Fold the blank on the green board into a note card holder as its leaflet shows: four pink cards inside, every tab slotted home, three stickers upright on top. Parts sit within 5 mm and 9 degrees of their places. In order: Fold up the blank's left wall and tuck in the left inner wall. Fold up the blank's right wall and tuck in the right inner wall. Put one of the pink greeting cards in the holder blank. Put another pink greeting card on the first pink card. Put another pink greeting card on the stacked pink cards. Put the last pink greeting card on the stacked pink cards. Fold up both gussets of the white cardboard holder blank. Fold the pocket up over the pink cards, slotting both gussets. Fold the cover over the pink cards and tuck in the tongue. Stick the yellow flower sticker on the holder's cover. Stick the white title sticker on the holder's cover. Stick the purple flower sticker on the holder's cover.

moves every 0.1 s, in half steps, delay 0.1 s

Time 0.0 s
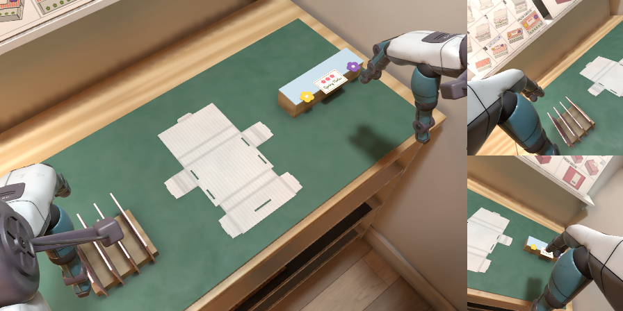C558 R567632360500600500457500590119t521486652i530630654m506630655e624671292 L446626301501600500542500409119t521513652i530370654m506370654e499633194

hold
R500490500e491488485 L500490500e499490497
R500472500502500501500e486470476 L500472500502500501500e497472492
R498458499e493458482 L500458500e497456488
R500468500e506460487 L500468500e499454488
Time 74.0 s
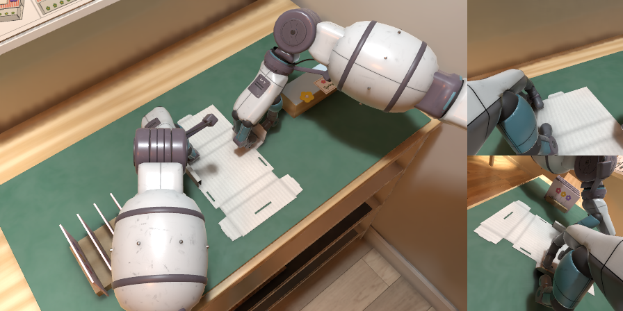C558 R510689384500600500421500439010t525536634i529579635m509555587e623639346 L470693383525594523562503422020t526470631i525414634m509446591e480653235

R497502501t500502499i498499500m500499505
R497496503t500506499i499495500
R497488503500502500500
R501486498t500504500i500495500
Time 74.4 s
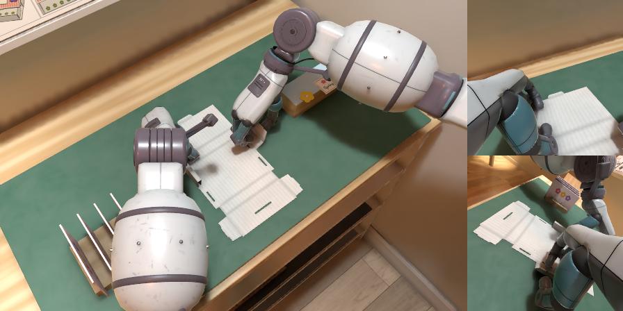C558 R510688385500600500421500439010t524537633i527579635m509554593e623639346 L470693383525594523562503422020t526470631i525414634m509446591e480653235

R503490493
R503496493
Rt500501500
Rt500502500
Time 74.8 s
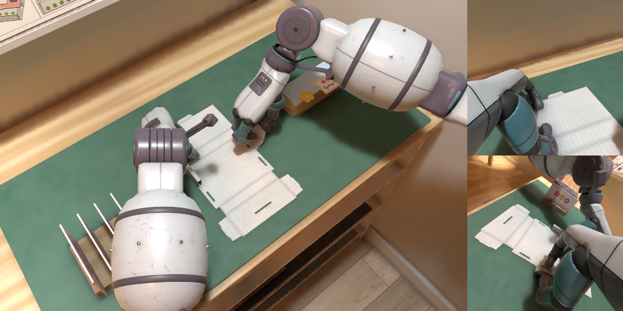C558 R511685383500600501420500440005t524539633i527575635m509554593e624639346 L470693383525594523562503422020t526470631i525414634m509446591e480653235

R497502503t500499500i500499500
Rt500504498i501494498m500500498
Rt500502500i500498500m500501500
Rt500505500i501496500
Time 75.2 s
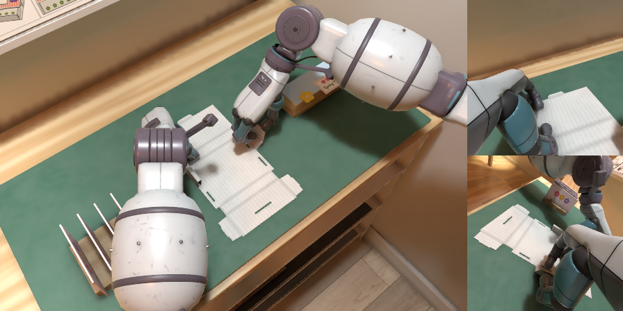C558 R511685383500600500420500440002t524541633i527572634m509554592e624639346 L470693383525594523562503422020t526470631i525414634m509446591e480653235

Ri500497501m500500501
Rt500504500i501496500
Rt500504500i500496500
Rt500504500i500496500
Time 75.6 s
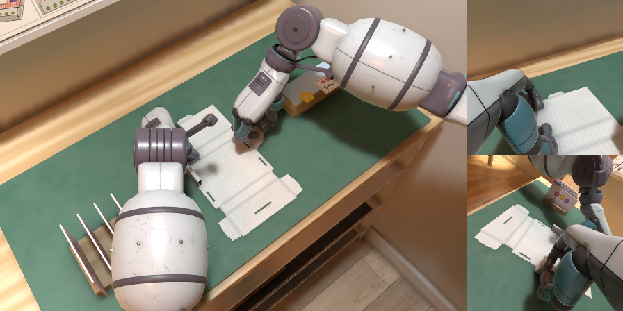C558 R511685383500600500420500440000t524545633i528568635m509554593e624639346 L470693383525594523562503422020t526470631i525414634m509446591e480653235

Rt500504500
R499504502506500492500t501504497i501496497m500500499
R499504502513500482500t501509494i502491494m500499496
R497502501518500475500t502514491i503486491
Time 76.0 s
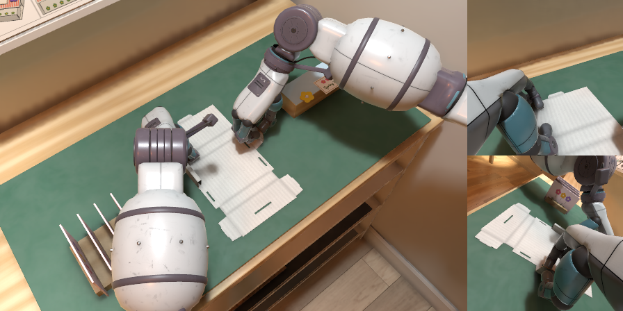C558 R511686383504600503420505440000t524548633i528566635m509554592e624638347 L470693383525594523562503422020t526470631i525414634m509446591e480653235

R497502501520500474500m500500496
R497502501520500474500t502514492i503485491m500500496
R497504501518500475500m500500496
R497504501518500475500m500500496
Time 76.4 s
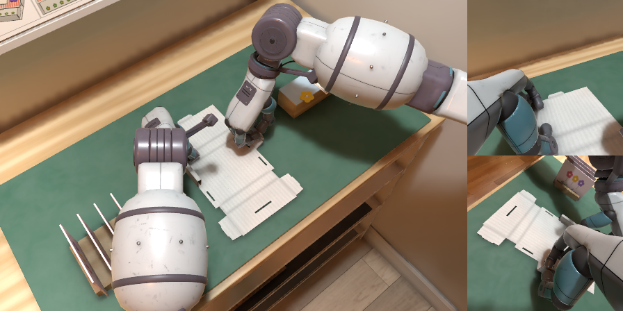C558 R511686384522596518423528442000t525549632i528566635m509554587e619635350 L470693383525594523562503422020t526470631i525414634m509446591e480653235

R499504502518500475500m500500496
R499502502512500483500
R501500503505500493500m500500496
hold
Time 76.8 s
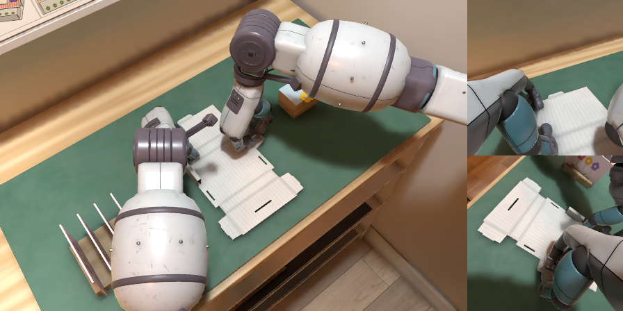C558 R512686384536589527428545446000t525549632i528566635m509554582e613632351 L470693383525594523562503422020t526470631i525414634m509446591e480653235

hold
R501502503500498500500m500502498
hold
hold
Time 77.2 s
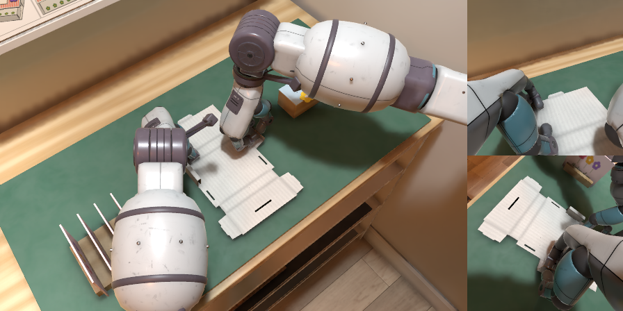C558 R512686384536589528429546446000t525549632i528566635m509555579e613632352 L470693383525594523562503422020t526470631i525414634m509446591e480653235

Rt501509496i502491495
Rt500501499i500498499m500499501
Rt500499500i499500500
Ri499501500
Rt500499500
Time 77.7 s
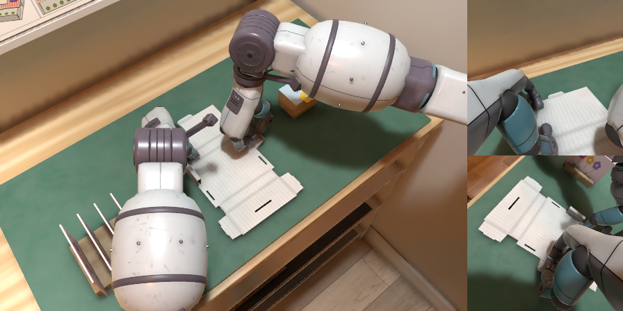C558 R512686384536589528429546446000t524548633i528567635m509555579e613632352 L470693383525594523562503422020t526470631i525414634m509446591e480653235

Rt500499499i500501499
Rt500496499i500504499
Rt500491500i499510500m500499505
Rt500489500i498512500m500500507
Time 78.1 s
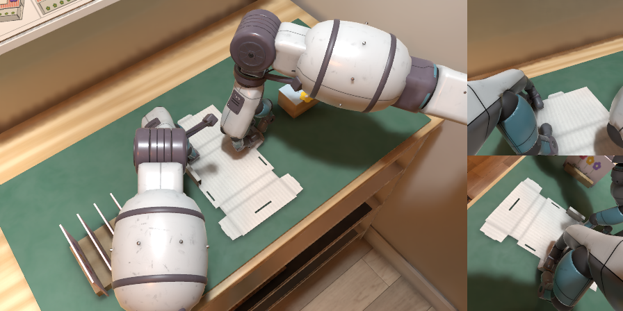C558 R512686384536589528429545446000t524545632i527569635m509555579e614632352 L470693383525594523562503422020t526470631i525414634m509446591e480653235

Rt500493501i499508501m500500507
Rt500498500i499503500m500500508
Rm500500507
R497504503497500503500t500498500i500502500
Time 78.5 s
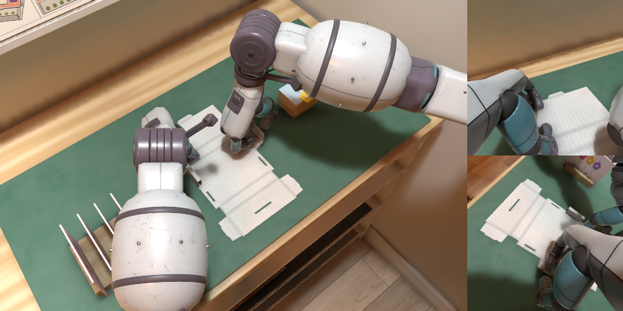C558 R512686384536589528429545446011t524536633i526580635m509554588e614632352 L470693383525594523562503422020t526470631i525414634m509446591e480653235

R495510507491500509500
R494516508486500518500i500502500
R498516505481500524500
R498514504479500528500t500498500i500501500
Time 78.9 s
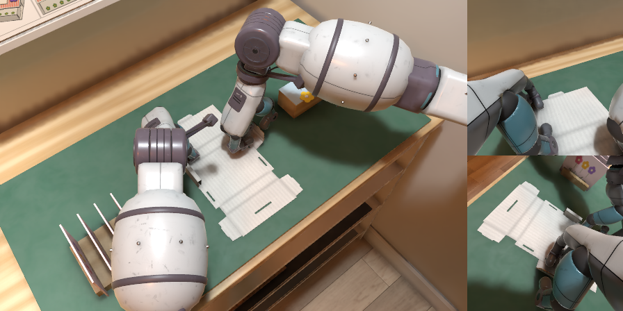C558 R511687384529593522426537444013t524535633i526582635m509554593e615633351 L470693383525594523562503422020t526470631i525414634m509446591e480653235

R498512504478500530500
R498510504482500525500t500499500
R499508502490500513500
hold
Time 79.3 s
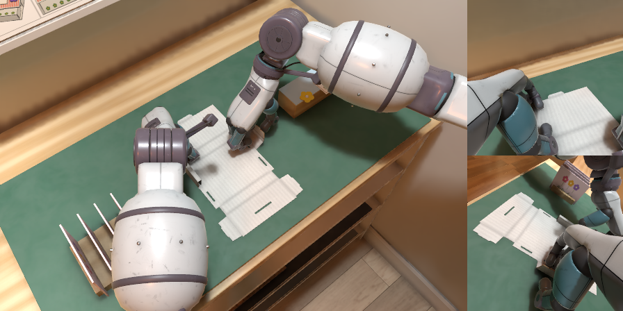C558 R510690384510599508421513440015t524533633i526583635m509554593e620637348 L470693383525594523562503422020t526470631i525413634m509446591e480653235

hold
R499502502500500500500
R496504500496500505500t500497500i499503500
R489506495488500517500
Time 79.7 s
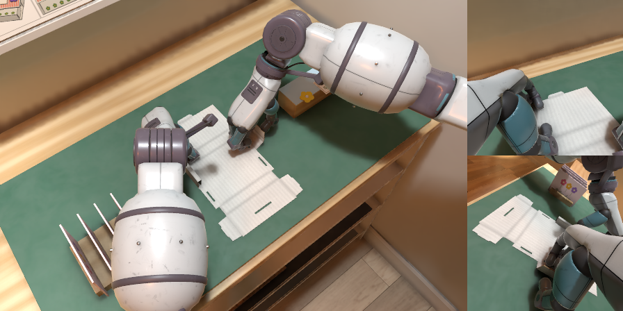C558 R510690384508599507421510440015t524533633i526583635m509554593e621637347 L470693383525594524562503422020t526470631i525413634m509446591e480653235

R481508489483500523500
R474504484484500521500t500497500i499503500
R471498481487500514500i500503500
R474494484t500497500
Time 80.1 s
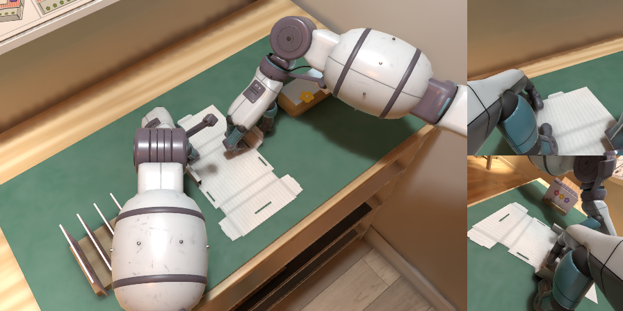C558 R506690381494600496421493439020t524530633i525586635m509554593e621641344 L470693383525594523562503422020t526470631i525413634m509446591e480653235

R477492488
R480494487
R481498489
R484502493t500503499i500497499m500500499
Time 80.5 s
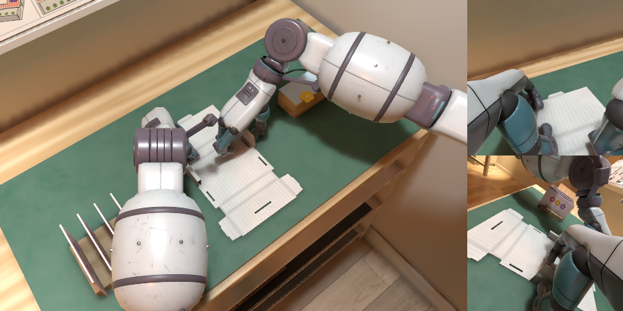C558 R501688377492599494421490440025t524526634i525588635m509554593e618642343 L470693383525594523562503422020t526470631i525413634m509446591e480653235

R487504494499500502500t500505499i500496499m500499496
R493506497t500505499
R498506499500500500500m500500496
R501506503502500496500t500504499i500498499m500500496
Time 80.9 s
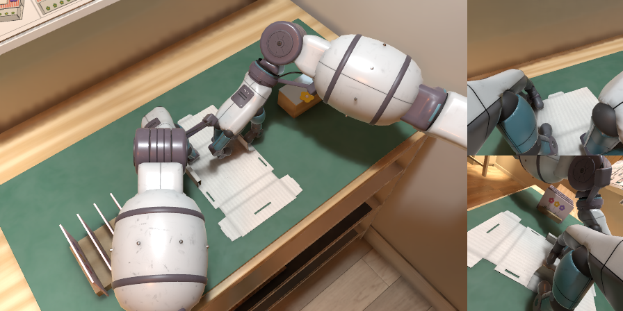C558 R499688376491599494421489440021t524528633i525585634m509554590e617642342 L470693383525594523562503422020t526470631i525413634m509446591e480653235

R503506503t500504499i500497499m500500496
Rt501504499m500500496
R499504502t501504500i501497500m500500496
Rt501504500i501497500m500500496
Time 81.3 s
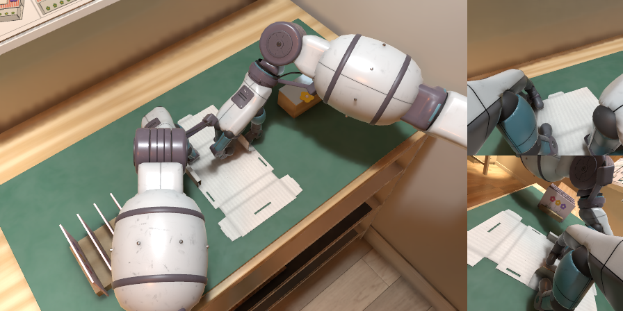C558 R500689376493600495421491440016t524532632i526582634m509554585e617642343 L470693383525594523562503422020t526470631i525413634m509446591e480653235

Rt500504500i500497500m500500496
Rt500504500i500497500m500501497
Rt500504500i500497500m500501498
Rt500504500i500497500m500501498
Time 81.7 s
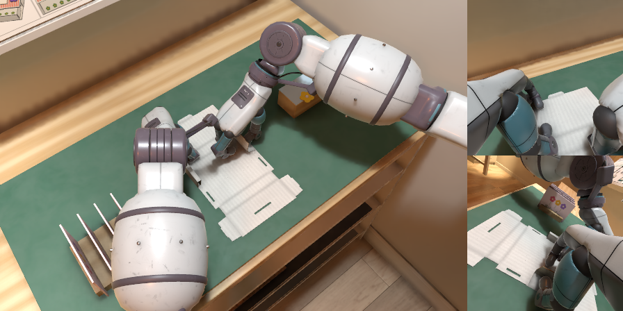C558 R500689376493600495421491440011t524536632i526579634m509555580e617642343 L470693383525594523562503422020t526470631i525413634m509446591e480653235

Rt500499501i500503502m500499510
Rt500497502i499504502m500499511
Rm500500509
Rt500497501m500500506
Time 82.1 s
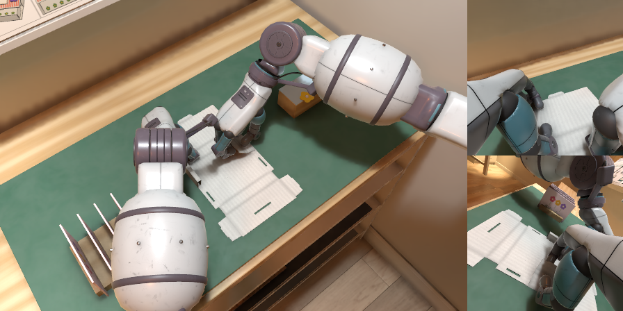C558 R500689376493600495421491440009t524537633i526580635m509554587e617642343 L470693383525594523562503422020t526470631i525413634m509446591e480653235

hold
R498500504501500498500i500499500
R502492505
R504486506503500497500t500503500i500498500
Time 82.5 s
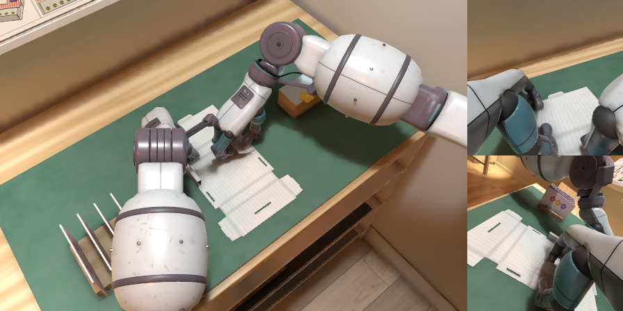C558 R500689376493600495421491440012t524535633i526581636m509554593e617642343 L470693383525594523562503422020t526470631i525413634m509446591e480653235

R504486506t500505498i501496498m500500499
R502488505502500495500t501509497i502492497m500500496
R500490504502500495500t501513495i502488495
R501494503m500500496
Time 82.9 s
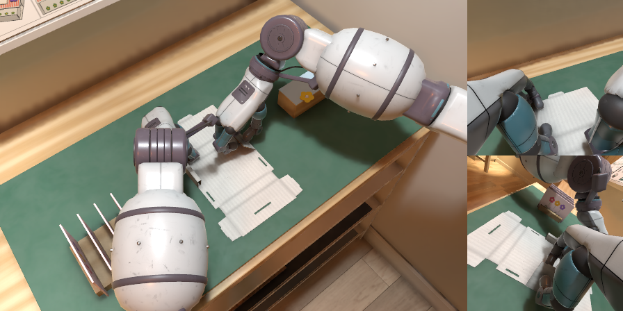C558 R501685377495600497421495439006t524539632i527576634m509554592e618640344 L470693383525594523562503422020t526470631i525413634m509446591e480653235

R505498504t501511496i501491496m500500496
R504500506m500500496
R504502506t501511496i501491497m500500496
R504504506t501511496m500500496
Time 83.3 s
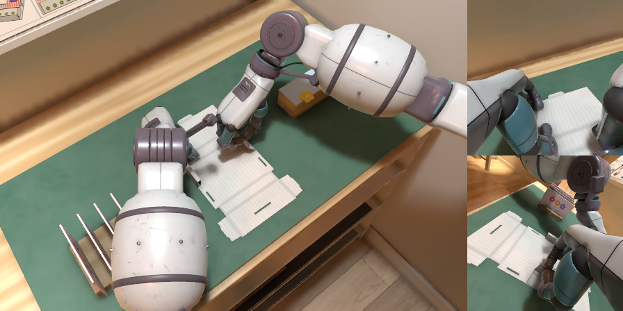C558 R502684378497600498421496439000t525548630i528567631m509554586e618640345 L470693383525594523562503422020t526470631i525413634m509446591e480653235

Rt501511495i501490497m500500496
Rt502512495i502489496m500500496
Rt502513494i502488495m500501497
Rm500501498
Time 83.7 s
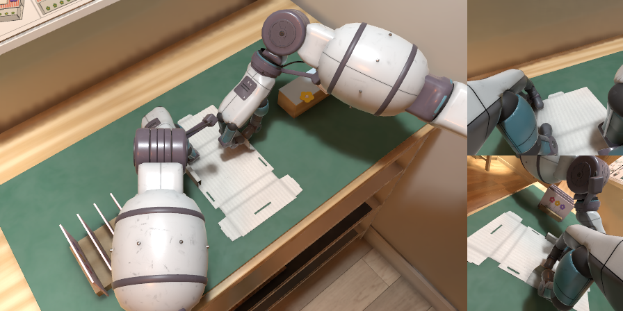C558 R502684378496600498421496439000t525549631i528567633m509554581e619640345 L470693383525594524562503422020t526470631i525413634m509446591e480653235

Rt502514493i503488494m500502498
hold
hold
hold
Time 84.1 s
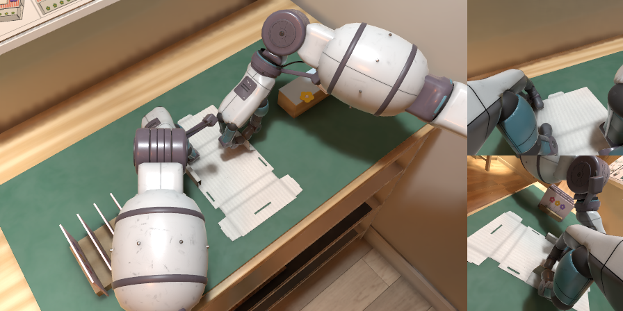C558 R502684378496600498421496439000t525549632i528567633m509556579e619640345 L470693383525594524562503422020t526470631i525413634m509446591e480653235

hold
hold
R504500500504500495500
R508494497505500493500
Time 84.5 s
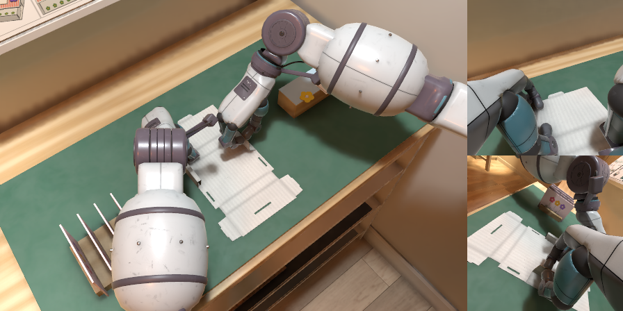C558 R502684378497600498421496439000t525549632i528567634m509556578e619640345 L470693383525594524562503422020t526470631i525413634m509446591e480653235

R511494500506500492500
R513496506506500492500t502515491i502486493
R514496508508500488500
R514500508509500484500
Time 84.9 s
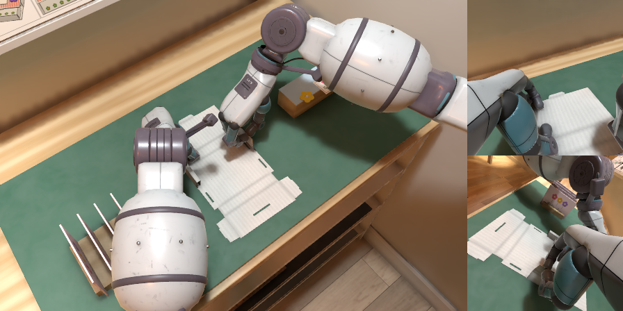C558 R505682379503600503420504440000t525549633i530567634m509556578e620638346 L470693383525594523562503422020t526470631i525413634m509446591e480653235

R512502508513500482500
R512506508516498479500
R510508507518498475500
R508510506518498473500
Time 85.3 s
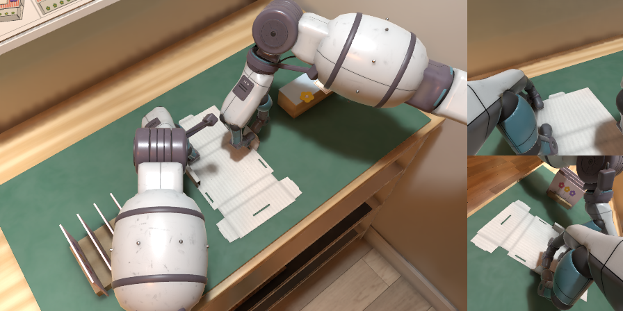C558 R508682382517598513422521442000t525549633i532567635m509556578e619635349 L470693383525594523562503421020t526470631i525413634m509446591e480653235

R507512505520498474500t502515491i498486491
R505512504520498474500
R505514504519498471500
R505516504518498473500
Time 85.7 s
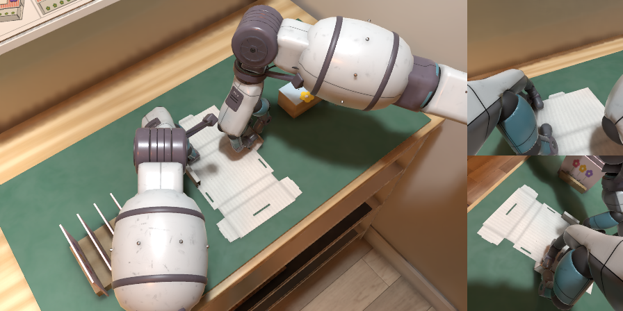C558 R510684383535590527428544447000t524549633i530567635m509556578e614632351 L470693383525594523562503422020t526470631i525413634m509446591e480653235

R503516503517498477500
R503514503512498483500
R503510503507498490500
hold
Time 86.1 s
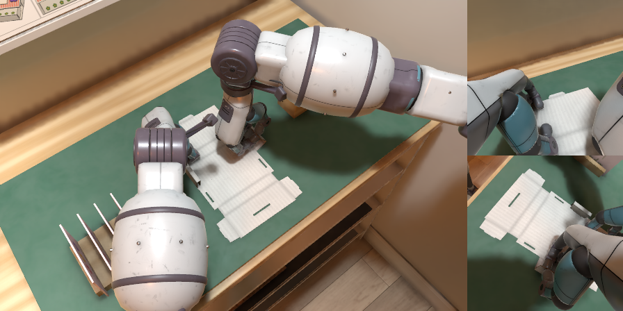C558 R512686384547581536435559452000t524549633i529567635m509556578e608630352 L470693383525594523562503422020t526470631i525413634m509446591e480653235

hold
R501502503t504515491
hold
hold
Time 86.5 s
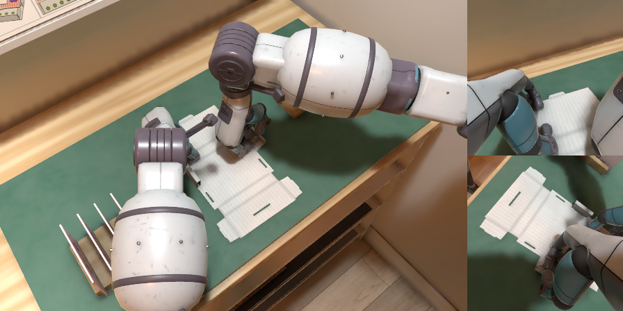C558 R512686384548580536436560452000t524549633i529567635m509556578e607630352 L470693383525594523562503422020t526470631i525413634m509446591e480653235

R499504502501500498500
R496504500
R495504498501498498500
R495506498
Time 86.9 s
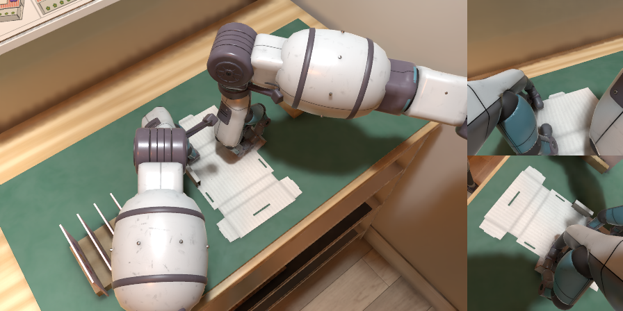C558 R511686384549579537436561453000t524549633i529566635m509556578e606630352 L470693383525594523562503422020t526470631i525413634m509446591e480653235

R495506498
R496504498499500502500
R498498499491500511500
R501494503484498521500
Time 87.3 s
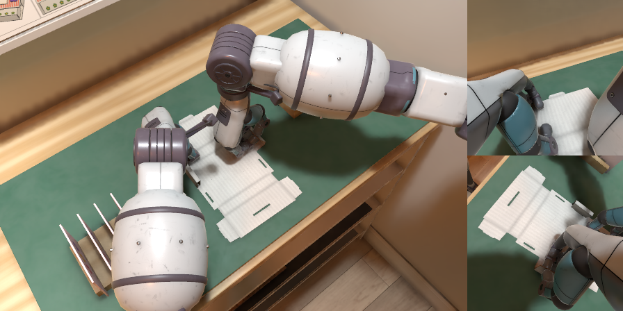C558 R511686383548580536436560453000t524549633i529566635m509556578e606630352 L470693383525594523562503422020t526470631i525413634m509446591e480653235

R504492506483498523500
R504494506484500521500t504512494i501489494
R496498505481500522500t501504498i500496498
R491504505481498524500t499500500i499500500
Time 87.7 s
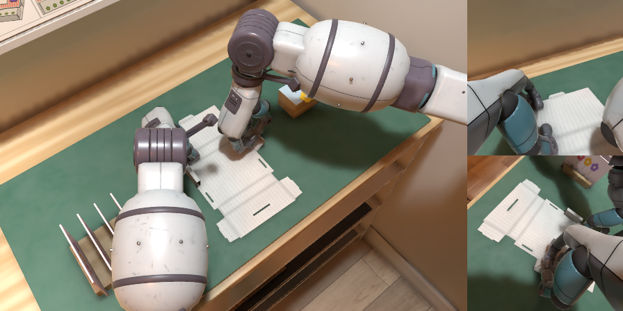C558 R511685383534590526427543446000t526549633i532567635m509556578e613631352 L470693383525594523562503422020t526470631i525413634m509446591e480653235

R494506504479498528500t498500499
R496504505476500529500t499501499
R496504505476500529500t499501499i500500499
R496504505478500530500t500500499i500501499
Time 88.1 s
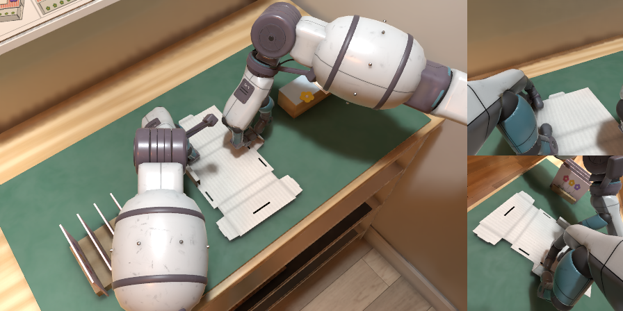C558 R509685383515598512422519441000t525546633i529568636m509556578e618635349 L470693383525594523562503422020t526470631i525413634m509446591e480653235

R498506504479500528500t500497499i500505499m500500501
R498504504481500524500t499493500i499510499m500499506
R497504503489500515500t499488501i497514499m500499507
Rt499487502i497509500m500500507
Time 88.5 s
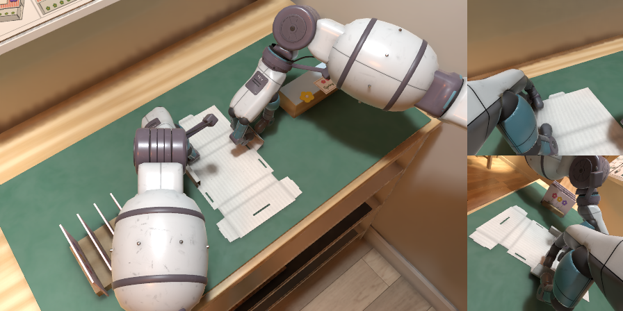C558 R508685383496600498420496440004t524541633i529575635m509555582e622639346 L470693383525594523562503422020t526470631i525413634m509446591e480653235

Rt500495500m499500507
Ri499500501m499500506
Rt500503499m500499506
hold
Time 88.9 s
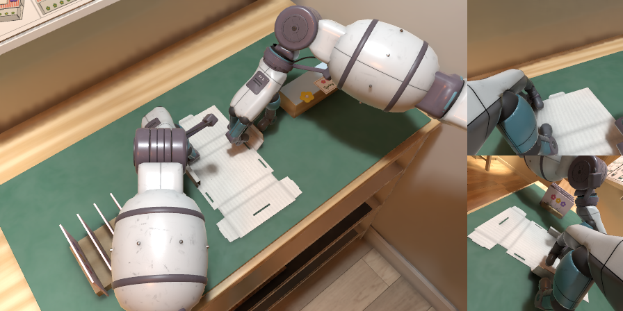C558 R508685383495600498420495440015t524534633i526582635m508555590e623639346 L470693383525594523562503422020t526470631i525413634m509446591e480653235

R498504504498504499500t500501500
R497500512497524501500
R494498519498546504500t500499500i499501500
R492502527499556502500
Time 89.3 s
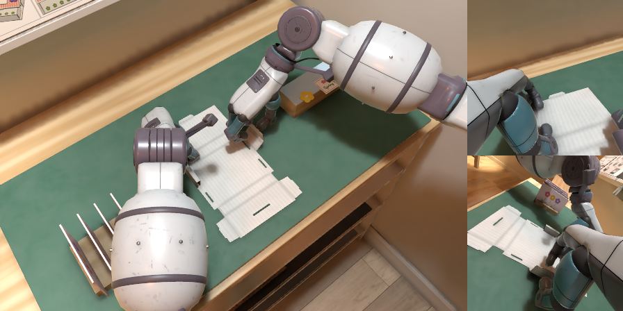C558 R507685384495600497414494450013t524535633i526582635m509554593e624640345 L470693383525594523562503422020t526470631i525413634m509446591e480653235

R490510528499556502500t500498500e531516483
R488520521501540503500i500501500e520514485
R490530509502520501500i500501500
R487526499502508501500t501498500i500502500
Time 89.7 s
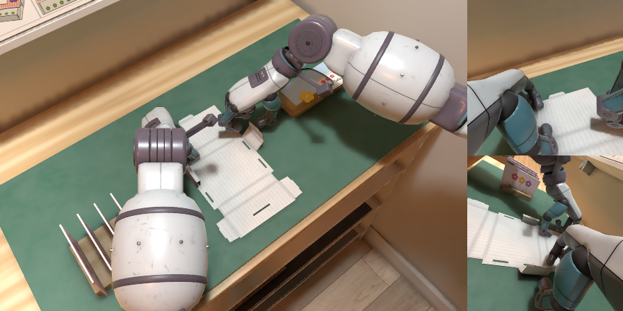C558 R505687388493600498402493481015t524533633i526583635m509554593e630643341 L470693383525594523562503422020t526470631i525413634m509446591e480653235

R485520494
R483512490500500504500
R481504489499500506500t500499500i500501500
R479498488
